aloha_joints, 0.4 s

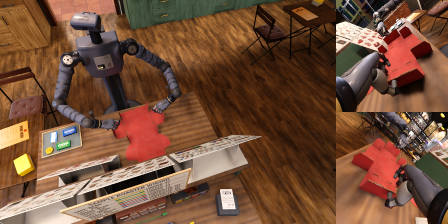R joints 40 33 -50 90 93 -63 -59, 497 -52 71, 0 27 -96, 0 96 27, 31, tips 15 15 107, 16 77 107, 6 44 75, -10 40 66, -21 39 59. L joints 15 48 -10 87 100 -83 -77, 469 305 72, 4 -26 -96, -16 95 -27, 30, tips 16 -15 107, 16 -77 108, 7 -43 74, -10 -40 66, -21 -39 59. Torso joints 727. Base. Camera 1353 106 1382, -54 17 -82, 31 95 -1
[0.264, 0.833, -0.174, 1.517, 1.740, -1.440, -1.341, 0.31, 0.016, -0.015, 0.107, 0.016, -0.077, 0.108, 0.007, -0.043, 0.074, -0.010, -0.040, 0.066, -0.021, -0.039, 0.059, 0.697, 0.577, -0.870, 1.564, 1.619, -1.100, -1.033, 0.32, 0.015, 0.015, 0.107, 0.016, 0.077, 0.107, 0.006, 0.044, 0.075, -0.010, 0.040, 0.066, -0.021, 0.039, 0.059, 0.727, 0.000, 0.000, 0.000]

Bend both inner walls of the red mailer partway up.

[0.322, 0.883, -0.184, 1.403, 1.759, -1.561, -1.468, 0.30, 0.016, -0.016, 0.106, 0.016, -0.076, 0.107, 0.007, -0.043, 0.075, -0.010, -0.040, 0.066, -0.021, -0.039, 0.059, 0.725, 0.635, -0.848, 1.519, 1.686, -1.217, -1.153, 0.31, 0.017, 0.016, 0.106, 0.017, 0.077, 0.107, 0.006, 0.043, 0.074, -0.010, 0.040, 0.066, -0.021, 0.039, 0.059, 0.727, 0.000, 0.000, 0.000]
